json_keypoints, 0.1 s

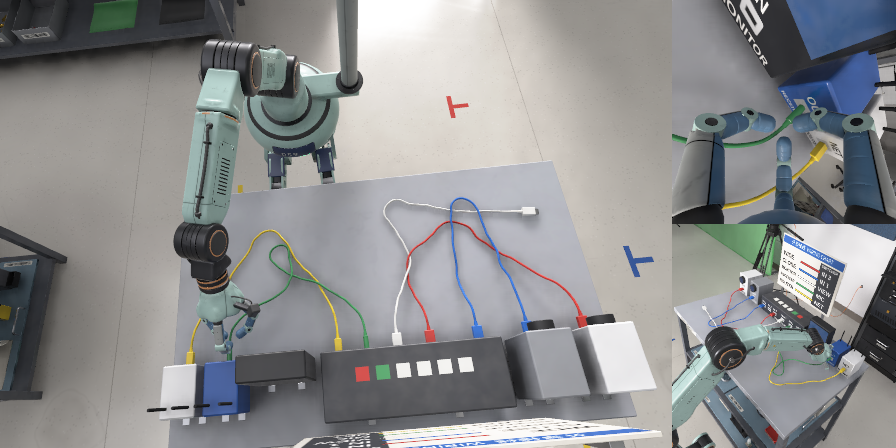R 714 -109 54, 62 0 -79, 39 -87 31, 22, tips 0 -19 132, 16 10 132, -17 10 132. Base. Camera 846 165 948, -39 -3 -92, 8 99 -7
{"arm": {"points": [639.9, -109.3, 148.8, 705.8, -91.2, 48.0, 722.3, -127.7, 60.9], "thumb": [0.0, -18.9, 132.3], "index": [16.5, 9.9, 132.4], "middle": [-16.5, 9.6, 132.4]}, "base": [0.0, 0.0, 0.000]}

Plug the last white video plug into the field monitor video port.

{"arm": {"points": [619.5, -81.5, 162.7, 681.2, -54.9, 60.9, 702.7, -90.7, 74.0], "thumb": [0.0, -19.1, 132.3], "index": [17.5, 10.3, 132.5], "middle": [-17.4, 9.8, 132.3]}, "base": [-0.1, 0.2, 0.000]}
